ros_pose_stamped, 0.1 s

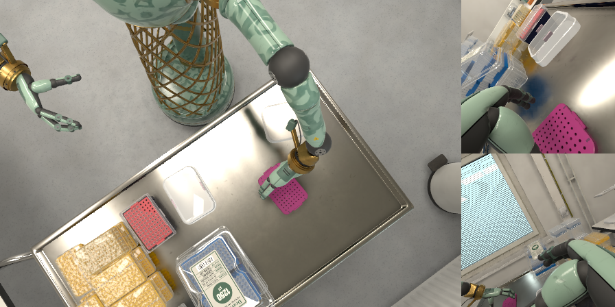R 351 -66 1141, -19 95 -24, 98 21 7, 81, tips 13 -10 103, 18 89 104, 3 90 105. L 426 388 897, 9 8 -99, -79 61 -2, 81, tips 12 18 100, 18 -96 100, 4 -97 101. Camera 472 277 1887, -9 -2 -100, -17 99 -1
right_pose: {position: {x: 0.3506, y: -0.0662, z: 1.1407}, orientation: {x: -0.478, y: -0.626, z: -0.408, w: 0.462}}
right_gripper: {position: 0.0806}
right_thumb: {thumb_x: 0.0126, thumb_y: -0.0103, thumb_z: 0.1033}
right_index: {index_x: 0.0178, index_y: 0.0890, index_z: 0.1043}
right_middle: {middle_x: 0.0034, middle_y: 0.0896, middle_z: 0.1053}
left_pose: {position: {x: 0.4262, y: 0.3877, z: 0.8974}, orientation: {x: -0.441, y: 0.896, z: 0.016, w: 0.056}}
left_gripper: {position: 0.0806}
left_thumb: {thumb_x: 0.0123, thumb_y: 0.0176, thumb_z: 0.0996}
left_index: {index_x: 0.0178, index_y: -0.0959, index_z: 0.1004}
left_middle: {middle_x: 0.0037, middle_y: -0.0968, middle_z: 0.1012}

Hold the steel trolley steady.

right_pose: {position: {x: 0.3509, y: -0.0664, z: 1.1406}, orientation: {x: -0.478, y: -0.625, z: -0.408, w: 0.463}}
left_pose: {position: {x: 0.4284, y: 0.3879, z: 0.8812}, orientation: {x: -0.418, y: 0.906, z: 0.019, w: 0.059}}
left_thumb: {thumb_x: 0.0128, thumb_y: 0.0181, thumb_z: 0.0988}
left_index: {index_x: 0.0178, index_y: -0.0960, index_z: 0.1003}
left_middle: {middle_x: 0.0037, middle_y: -0.0962, middle_z: 0.1011}
